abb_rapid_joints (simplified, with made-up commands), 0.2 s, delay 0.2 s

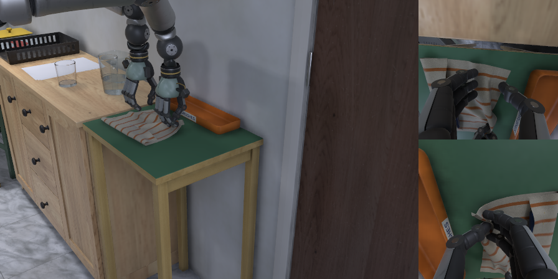R joints 94 6 -124 69 -59 15 -25, 601 -57 31, 0 1 -100, -100 -2 0, 0, tips 0 -4 142, 23 -1 143, 0 12 148, -23 1 144. L joints 90 18 -111 76 -69 5 -29, 588 107 44, 0 -1 -100, 100 2 0, 37, tips 0 28 145, 23 -27 147, 0 -27 147, -23 -27 146. Torso joints 749. Base. Camera -82 -1157 589, 54 72 -44, 80 -60 0
T_ROB_R: MoveAbsJ [94.0,6.0,-123.8,69.4,-59.0,14.9,-24.8], v10, fine, tool0;
T_ROB_R: g_MoveTo 0.0;
T_ROB_R: Set_thumb [0.0,-4.0,142.3];
T_ROB_R: Set_index [23.0,-0.6,143.0];
T_ROB_R: Set_middle [0.0,11.9,148.1];
T_ROB_R: Set_ring [-23.0,1.3,143.6];
T_ROB_L: MoveAbsJ [89.8,17.6,-110.9,76.5,-69.0,4.5,-29.2], v10, fine, tool0;
T_ROB_L: g_MoveTo 36.9;
T_ROB_L: Set_thumb [0.0,28.0,144.7];
T_ROB_L: Set_index [23.0,-26.8,146.5];
T_ROB_L: Set_middle [0.0,-26.5,146.6];
T_ROB_L: Set_ring [-23.0,-26.9,146.5];
Set_torso [749.5];
Set_base [0.0,0.0,0.0];

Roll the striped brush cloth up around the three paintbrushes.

T_ROB_R: MoveAbsJ [93.1,4.9,-124.4,66.9,-58.5,15.4,-25.8], v50, fine, tool0;
T_ROB_R: Set_thumb [0.0,5.3,137.5];
T_ROB_R: Set_index [23.0,-0.5,142.7];
T_ROB_R: Set_middle [0.0,-1.3,143.4];
T_ROB_R: Set_ring [-23.0,0.7,143.4];
T_ROB_L: MoveAbsJ [89.6,17.2,-111.1,75.5,-68.7,4.6,-29.7], v20, fine, tool0;
T_ROB_L: g_MoveTo 38.3;
T_ROB_L: Set_thumb [0.0,28.5,144.5];
T_ROB_L: Set_index [23.0,-26.6,146.7];
T_ROB_L: Set_middle [0.0,-26.6,146.5];
T_ROB_L: Set_ring [-23.0,-26.6,146.7];
Set_base [0.0,0.1,0.0];
